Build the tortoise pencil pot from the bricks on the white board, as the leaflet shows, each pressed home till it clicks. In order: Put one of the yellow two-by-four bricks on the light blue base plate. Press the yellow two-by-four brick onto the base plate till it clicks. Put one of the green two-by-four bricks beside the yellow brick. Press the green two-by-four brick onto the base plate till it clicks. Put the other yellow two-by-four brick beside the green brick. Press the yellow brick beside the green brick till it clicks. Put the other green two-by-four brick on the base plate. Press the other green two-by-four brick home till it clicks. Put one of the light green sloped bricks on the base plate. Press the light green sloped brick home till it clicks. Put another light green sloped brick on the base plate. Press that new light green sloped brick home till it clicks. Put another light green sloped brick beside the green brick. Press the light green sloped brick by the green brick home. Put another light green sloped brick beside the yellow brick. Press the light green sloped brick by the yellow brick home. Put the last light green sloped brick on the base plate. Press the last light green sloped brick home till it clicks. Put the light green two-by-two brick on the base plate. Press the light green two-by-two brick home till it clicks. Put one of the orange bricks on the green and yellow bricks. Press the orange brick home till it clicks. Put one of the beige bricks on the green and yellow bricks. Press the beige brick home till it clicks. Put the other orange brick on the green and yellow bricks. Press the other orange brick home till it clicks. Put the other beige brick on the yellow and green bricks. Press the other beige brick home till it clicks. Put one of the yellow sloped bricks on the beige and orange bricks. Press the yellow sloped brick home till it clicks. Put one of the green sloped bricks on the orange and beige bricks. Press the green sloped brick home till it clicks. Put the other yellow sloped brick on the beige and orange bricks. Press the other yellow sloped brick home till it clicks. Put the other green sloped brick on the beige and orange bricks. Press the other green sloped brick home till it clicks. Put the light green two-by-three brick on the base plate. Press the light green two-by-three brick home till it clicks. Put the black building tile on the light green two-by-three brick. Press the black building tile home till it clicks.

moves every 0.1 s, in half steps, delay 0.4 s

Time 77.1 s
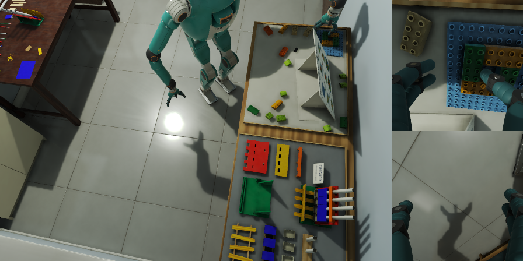C565 R413990538499600500584501554126t500425646i512574647m488574647e399859546 L658865568492600502598508480064t500542646i512461647m488460646e631782630

L502522500
L502526500
L502532502t500503501
L502536502t500505501
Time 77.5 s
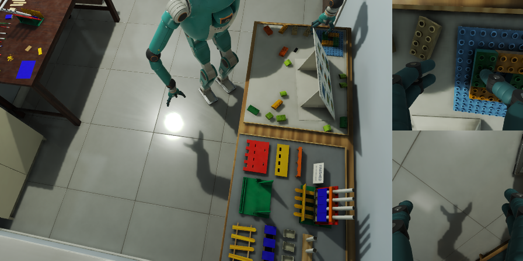C565 R413990538499600500584501554126t500425646i512574647m488574647e399859546 L656867570490599502597510480063t500541645i512460647m488460646e630782633

L498532502t500506502
Lt500509502
L498530502t500510503
L502530502t500511503
